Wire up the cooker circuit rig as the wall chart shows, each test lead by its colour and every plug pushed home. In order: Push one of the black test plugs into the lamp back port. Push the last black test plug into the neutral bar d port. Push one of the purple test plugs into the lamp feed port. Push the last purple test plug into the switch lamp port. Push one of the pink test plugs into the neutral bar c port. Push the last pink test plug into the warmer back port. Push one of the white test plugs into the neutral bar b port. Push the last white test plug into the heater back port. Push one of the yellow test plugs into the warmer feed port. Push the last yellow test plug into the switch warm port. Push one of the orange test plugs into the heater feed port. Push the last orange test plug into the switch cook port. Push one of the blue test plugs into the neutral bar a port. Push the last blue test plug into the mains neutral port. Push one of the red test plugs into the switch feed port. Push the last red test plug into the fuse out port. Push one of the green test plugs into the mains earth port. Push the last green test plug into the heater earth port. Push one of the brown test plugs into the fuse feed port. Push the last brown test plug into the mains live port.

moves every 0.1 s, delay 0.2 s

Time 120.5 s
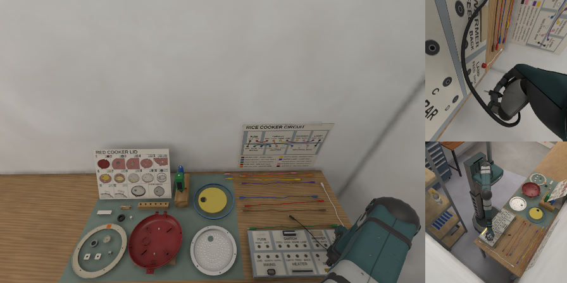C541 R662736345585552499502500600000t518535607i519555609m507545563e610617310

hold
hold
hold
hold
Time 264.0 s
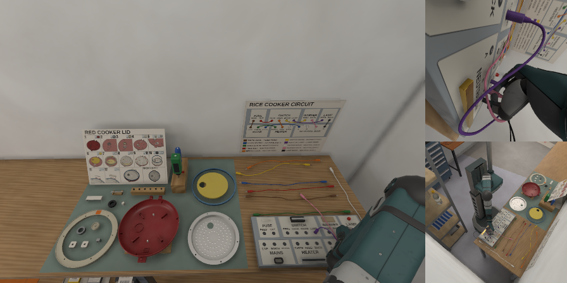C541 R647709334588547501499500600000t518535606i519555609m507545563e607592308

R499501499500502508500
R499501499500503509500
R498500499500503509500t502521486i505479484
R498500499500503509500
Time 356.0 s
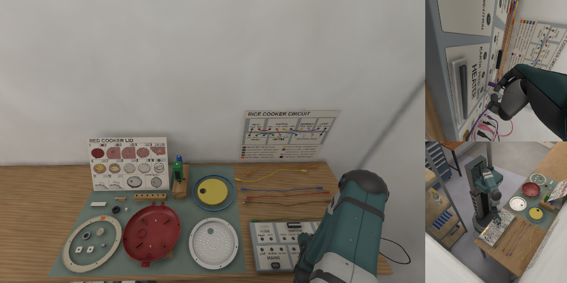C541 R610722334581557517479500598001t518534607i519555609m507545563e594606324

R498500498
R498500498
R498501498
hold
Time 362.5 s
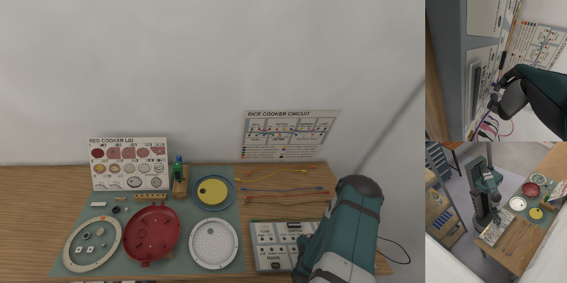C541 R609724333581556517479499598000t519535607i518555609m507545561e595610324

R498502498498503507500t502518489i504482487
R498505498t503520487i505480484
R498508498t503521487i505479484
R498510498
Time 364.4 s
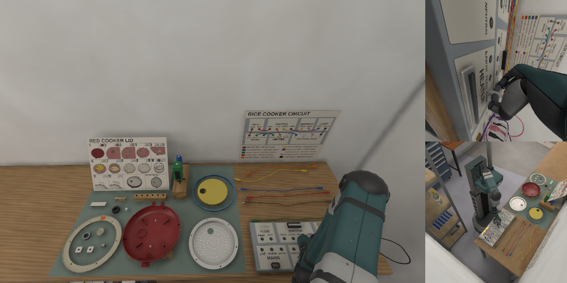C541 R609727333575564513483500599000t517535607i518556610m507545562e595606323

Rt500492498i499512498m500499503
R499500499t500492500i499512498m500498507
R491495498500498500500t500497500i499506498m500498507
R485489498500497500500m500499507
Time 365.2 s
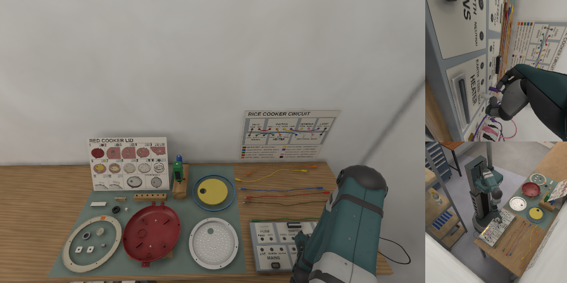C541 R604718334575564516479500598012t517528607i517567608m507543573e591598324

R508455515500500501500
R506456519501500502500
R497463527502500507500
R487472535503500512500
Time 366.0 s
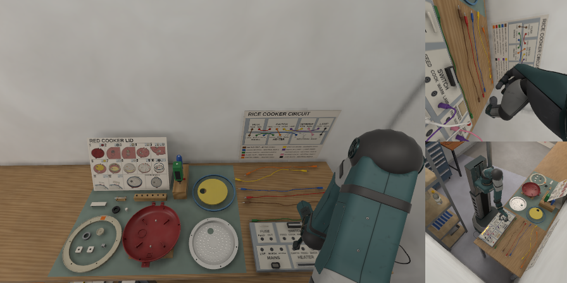C541 R598692356559579519482490598012t517528607i517566608m507543574e573563312

R464501544502504520500
R463501544501505519500
R463501544501505519500
R463502544500506519500
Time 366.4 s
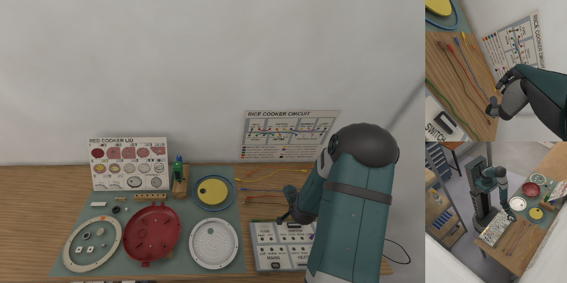C541 R584693374536591519491483598012t517528607i517566608m507543574e565563315

R463502544499507519500
R464502544499508518500
R464503544498509518500
R465508543498509517500
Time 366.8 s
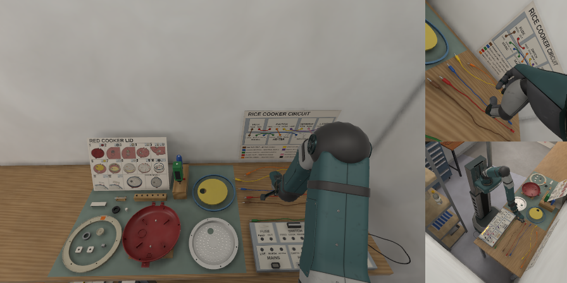C541 R568694392512598515506484599012t517528607i517566608m507543574e558566320

R468518541498509516500
R472529538498509514500
R477539534498508512500
R481544531498508510500
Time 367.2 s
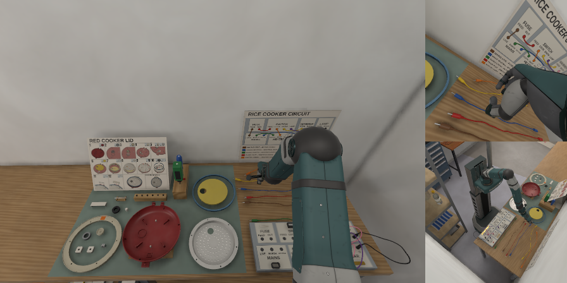C541 R555702409491599511522491597012t517528607i517566608m507543574e552577329

R483544528498507509500
R486540525499506508500
R490530518500505505500
R494519511500503503500
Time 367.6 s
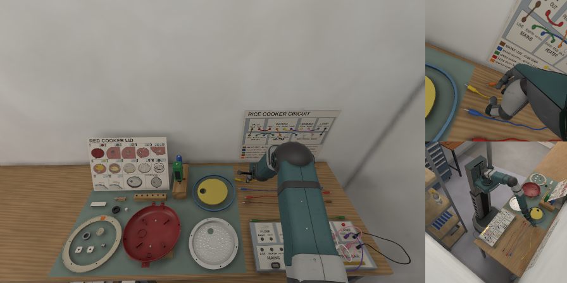C541 R547719421479597509533499594012t517528607i517566608m507543574e549597337

R498509505
hold
hold
hold
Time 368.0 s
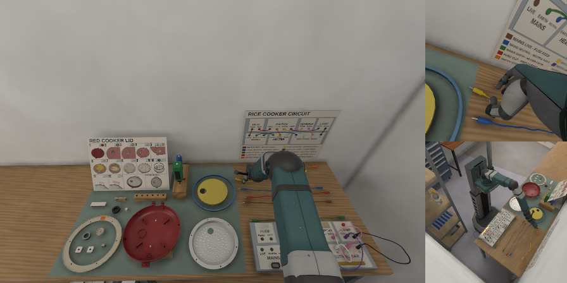C541 R545724424476597509535500594012t517528607i517566608m507543574e549604339

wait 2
R492507505499497499500
R484515511499494498500
R481523514499493497500
R483525512499493497500
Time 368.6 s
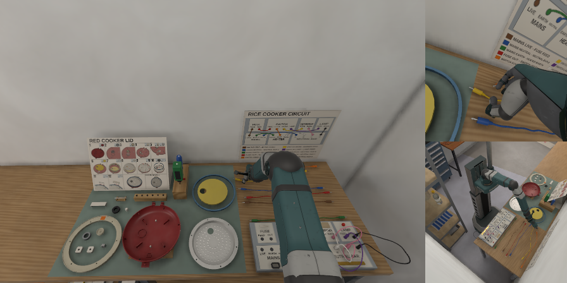C541 R543726426477597508533500594012t517528607i517566608m507543574e547608340

R490521507500496498500
R496514502
R499507500
hold
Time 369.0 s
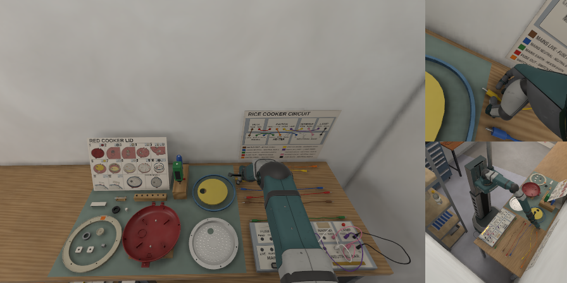C541 R538735430480598505526500597012t517528607i517566608m507543574e545618340

R500499501500500500500
Rt501504500i501495500
hold
Ri501495500
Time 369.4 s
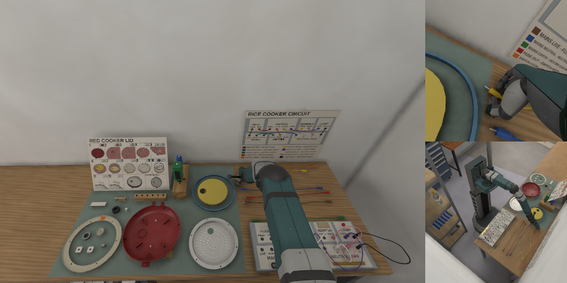C541 R537736430480598505526500597012t517528607i517566608m507543574e545619340

Rt500502500i500495500
Rt500502500i500495500
Rt500502500i501495500
Rt500503500i501495500
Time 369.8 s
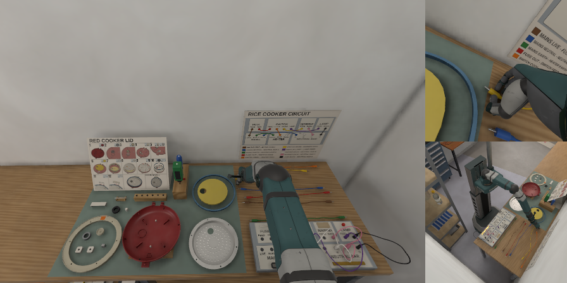C541 R537736430480598505526500597004t518532607i518560608m507543574e545619340

Rt500503500i501495500
Rt500500499i500499499
Rt500500498i500499498m500500498
Rm500500497
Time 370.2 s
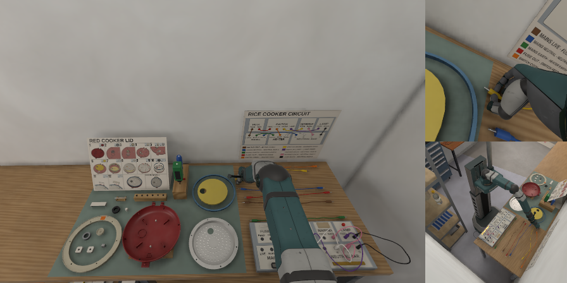C541 R537736430480598505526500597000t518534607i519556609m507543574e545619340

Rt500503499i500497499m500500497
Rm500500497
hold
Rm500501498
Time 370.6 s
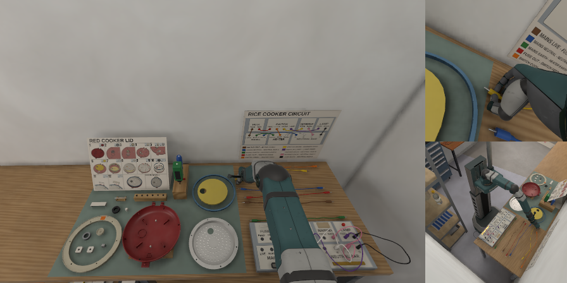C541 R537736430480598505526500597001t518534606i519556608m507543571e545619340

hold
hold
R500501500501503502500
R501501499502506505500
R501501499502509507500
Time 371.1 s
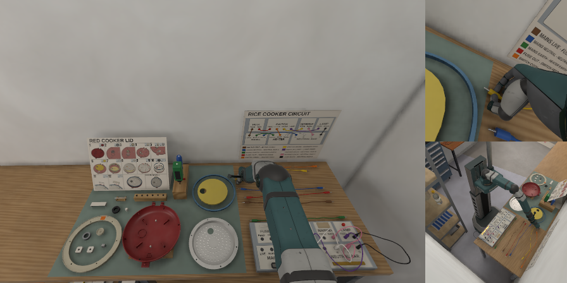C541 R537736430480598505526500597001t517534607i519555608m507544569e545619340

R500501499503512510500
R500501499505513511500
R500502499506513511500
R500502499506512511500
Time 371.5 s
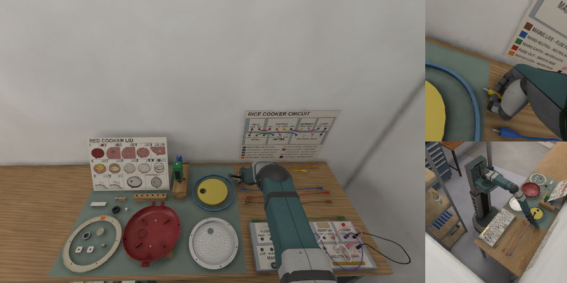C541 R537736430469594513540500592001t517534606i519555608m507544568e545619340

R500502500506512512500
R501502500507512512500
R501502499508511512500
R500502499509509511500
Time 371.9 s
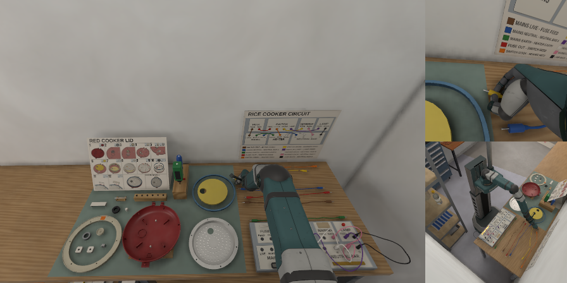C541 R536736430458586528555500583001t517534607i519555608m507544568e545620340

R500503499508508510500
R500502499507506508500
R500502499505504506500
hold
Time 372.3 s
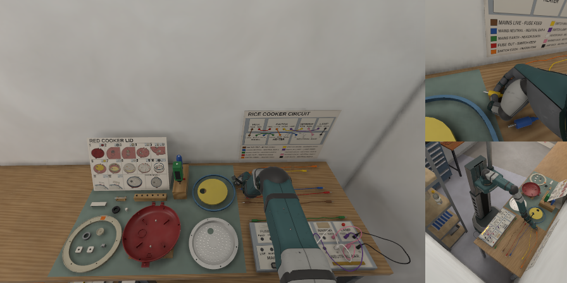C541 R536736431450575543566500575001t517534607i519556608m507544568e545623340

hold
Rt501504498i501495497
Rt502511495i503489493
Rt503518490i504483488m500500498
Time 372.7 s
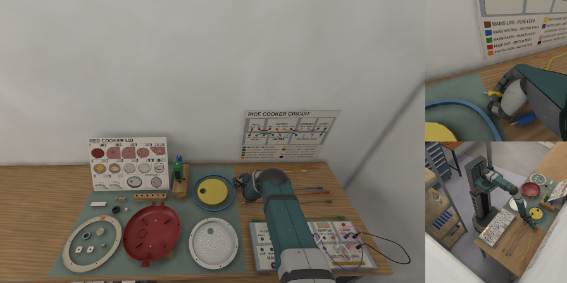C541 R536736431449572547568500574001t517534607i519556608m507544568e545624340

Rt503521487i505480485m500500497
hold
Rt503521487m500500497
hold
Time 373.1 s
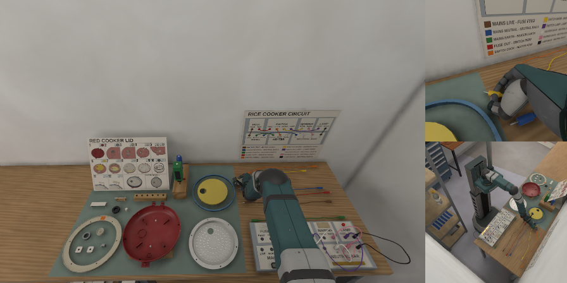C541 R536736431449572547568500574000t518534607i519556608m507544566e545624340

Rm500501498
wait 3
R500500500
R500492499501499499500
R500483498503498497500
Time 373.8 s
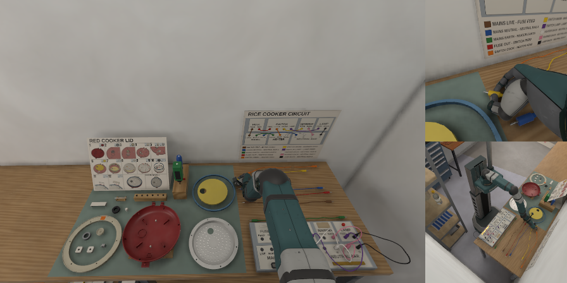C541 R536736431449572547568500574001t518534607i519556608m507545563e545624340

R500476496506495493500t502518490i504483488m500500499
R500475493509493489500t501514493i503486491m500500498
R500475491511492486500t501511494i503488492
R499476490512492486500t501513493i503486491
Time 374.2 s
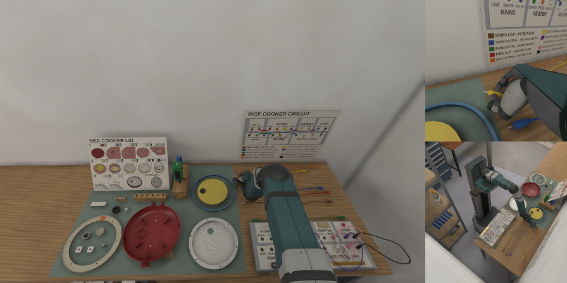C541 R536728429453573550562488577001t518535607i519555609m507545563e545616340

R498476491512493486500t502515491i504485489
R498476491512493486500t502517490i504483488m500500501
R498476491511494485500t502519488i504481486
R498476490511494485500t503521487i505480484
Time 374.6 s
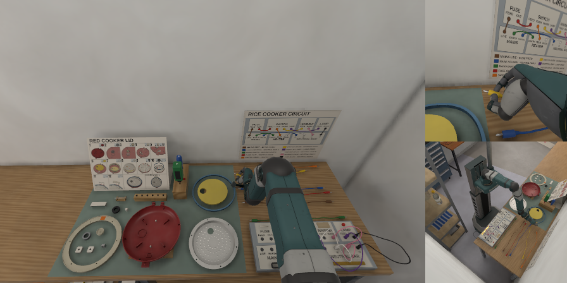C541 R537717425463573558549463579001t518535607i519555609m507545562e545610340

R498475491512495485500
R498476491512496485500
R498476491512496485500
R498476490511497485500
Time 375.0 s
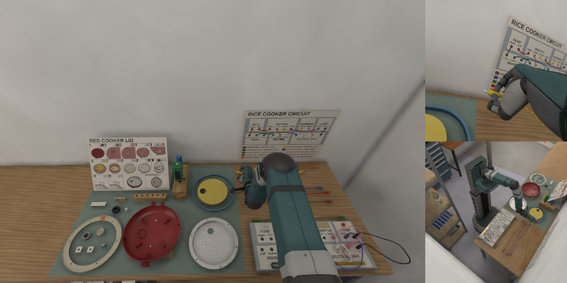C541 R537707422474569567532441574001t518535607i519555609m507545562e545604339

R498474489511497484500
R498473488511498484500
R498471488511498484500
R498470487511499484500
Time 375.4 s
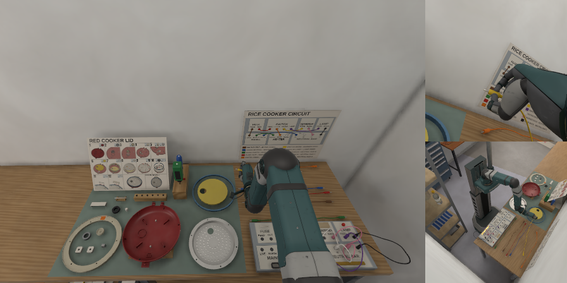C541 R537696417487563577514424564000t518535607i519555608m507545562e544599338

R498467486511500483500
R498466485510500483500
R498465485510501483500
R498464484510501483500
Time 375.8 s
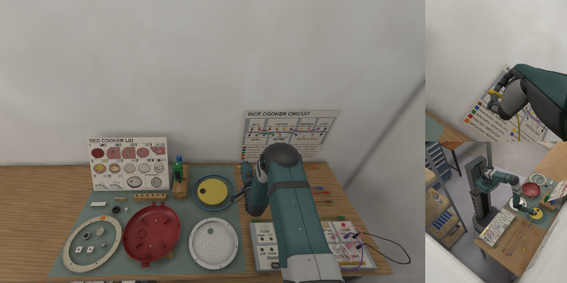C541 R537682412500552585493415552000t518535607i519555608m507545562e543591335

R498464484510502483500
R498464484510502483500
R499464485510503484500
R500464486510503484500
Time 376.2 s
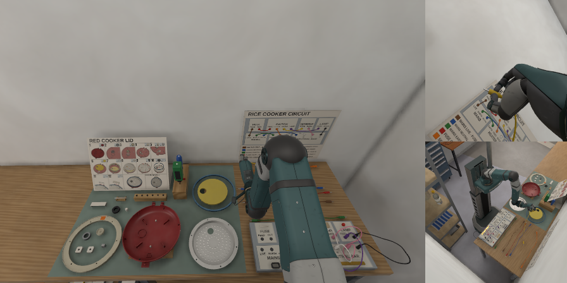C541 R537666405514538592473413540000t518535607i519555608m507545562e541582331

R505465491509505484500
R511467497509507484500
R520470507508509484500
R527473515506511485500
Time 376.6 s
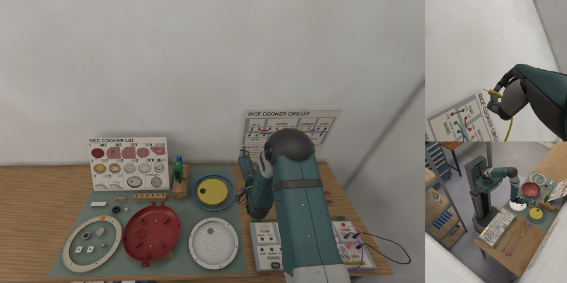C541 R539650401527521594455416532000t518535607i519555608m507545562e542574327

R530474519506511485500t502519488i505481485
R533476517505512486500t501515492i504484489m500500499
R539486507502512489500t500511495i503488492
R546498495499512492500t500509496i502489493
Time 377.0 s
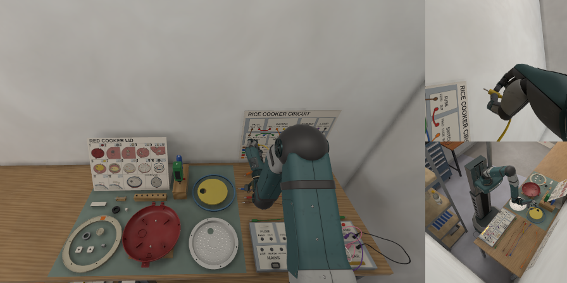C541 R551639408545505589443425533000t518535607i519555608m507545562e547570324

R549508486497512495500t500509495
R550514481496511497500m500500501
R551517479495511499500
R551518478494511499500t502512494i498489492
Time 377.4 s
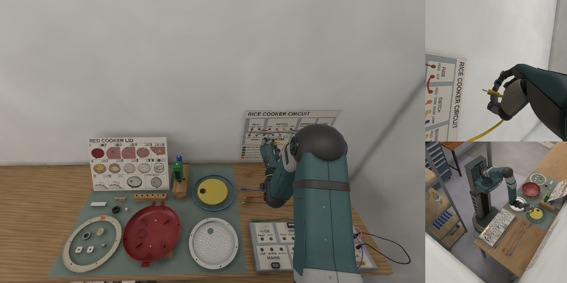C541 R571641403559503580443431545001t517534607i523554608m507545562e555570323

R549519477493511499500t502514492i498488491
R547521476492511500500t503516491i499486490
R544524474490511501500t503518490i502484488
R541527472488510502500t503519489i503482486
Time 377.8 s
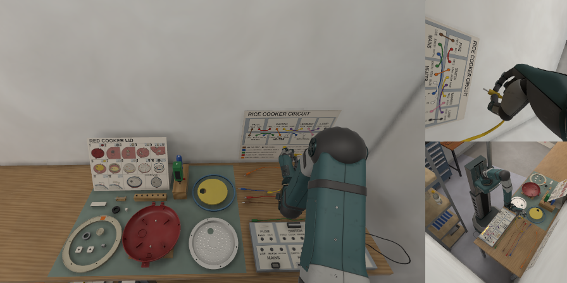C541 R591649393571510570450437560000t517534607i520554608m507545563e565572322

R536531470486510503500t504521487i504481484
R532534469485509504500
R529536468484509505500
R528536467484508506500
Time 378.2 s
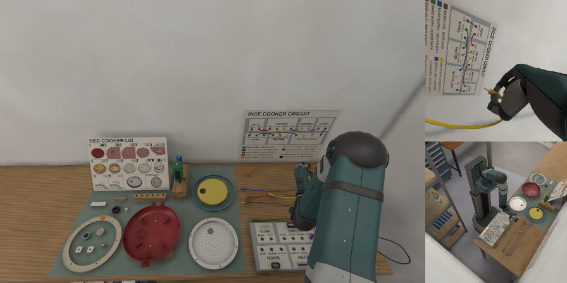C541 R606663381579525556462448577000t517534607i519554608m507545563e574573320

R527536467484508506500
R526536467483508506500
R525535465482508504500
R524535463482507502500
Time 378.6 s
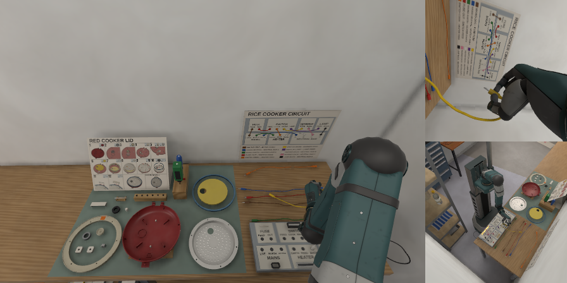C541 R617679367582542539475465590000t518534607i519554608m507545563e582574317

R521534463481505500500
R519533465481504499500
R515536471485503500500
R510539479490502500500
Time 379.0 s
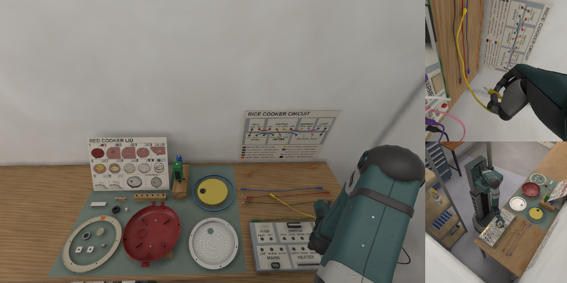C541 R625693351584551520482490598000t518535607i519554608m507545563e590578314

R506539489494501500500
R503536496t502522486i504480485
R501528499
R500520499
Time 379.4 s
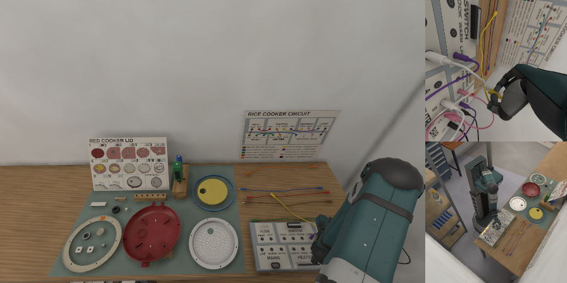C541 R628709345584552513484500599000t518535607i519554608m507545563e596590317

R499510500
hold
hold
R500500500
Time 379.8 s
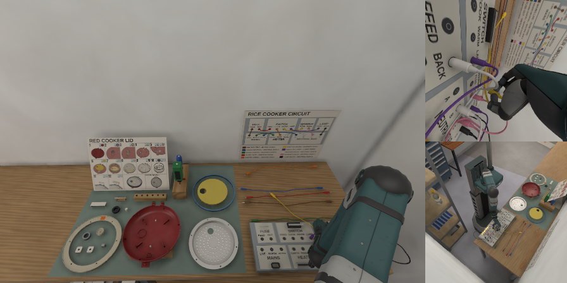C541 R628715345584552513484500599000t518535607i519555609m507545563e598596318

hold
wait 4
R500508500501499497500
R501516500501499495500
R501517500501499495500
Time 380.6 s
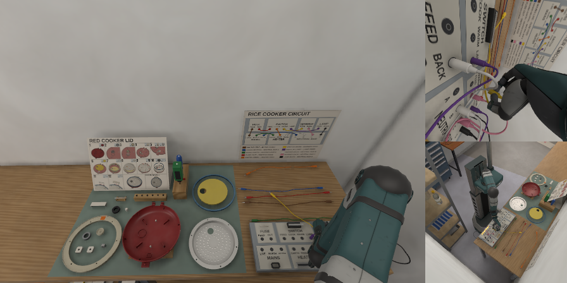C541 R628716345585551514484500599000t518535607i519555609m507545563e598598319

R500512500501499496500
R499508499
R499505500
R500503500
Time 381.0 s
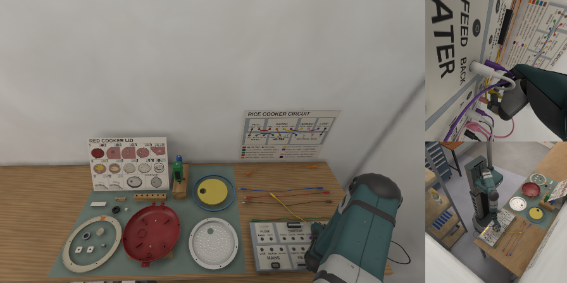C541 R629721345587546516482500598000t518535607i519555609m507545563e599606320

R499503499
R499502498
R499501498
R498501497500500499500
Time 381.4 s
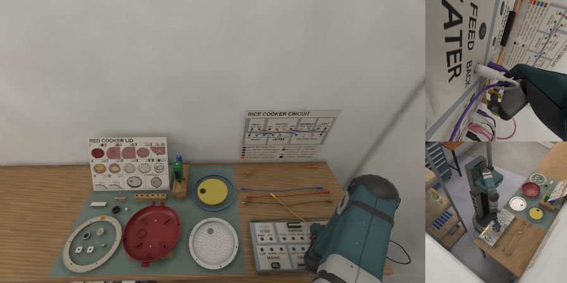C541 R628722345587546516482500598000t518535607i519555609m507545563e599607320

hold
R498501497
hold
R499502498
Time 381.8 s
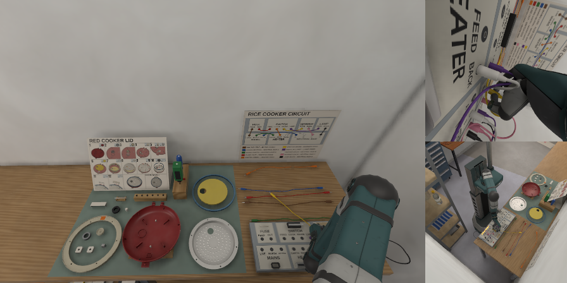C541 R628722345587546516482500598000t518535607i519555609m507545563e599607320

R500503499
R500503499
R501503499t503522486i504479484
R501503499
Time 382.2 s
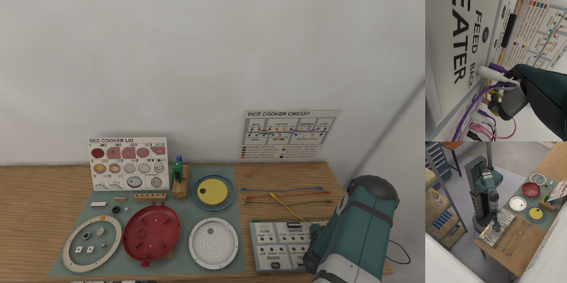C541 R628722345587546516482500598000t517535607i519555609m507545563e599608321

hold
hold
R500501499
hold
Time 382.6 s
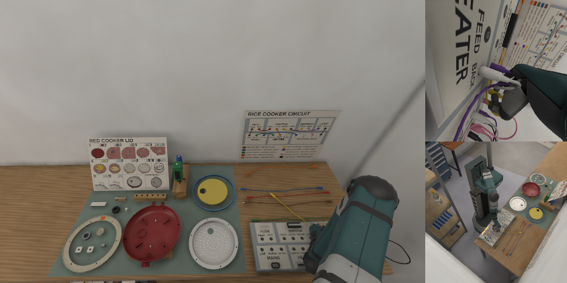C541 R628723345587546516482500598000t517536607i519555609m507545563e599608320

hold
R500502499500501501500
R500503499499501503500
R500503499499502506500
R499502498499503508500
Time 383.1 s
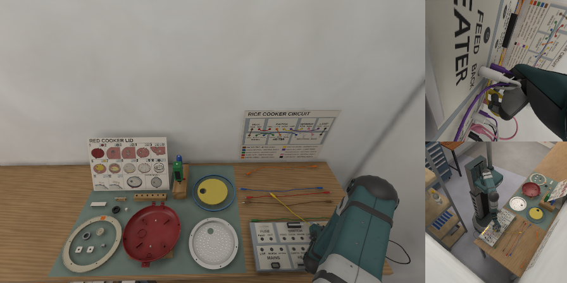C541 R628723345586548515483500598000t517536607i519555609m507545563e599607320

R499502498499503509500
R498501498498503509500
R497501498498503509500
R497501498499503508500i505478482
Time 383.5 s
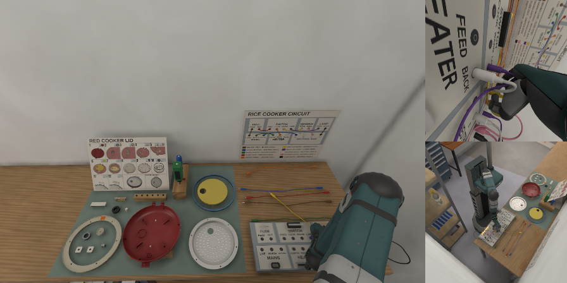C541 R628724345581558511487500599000t516536607i519555610m507545563e599602319

R497503497499502505500
R497506497
R497509498
R497511498
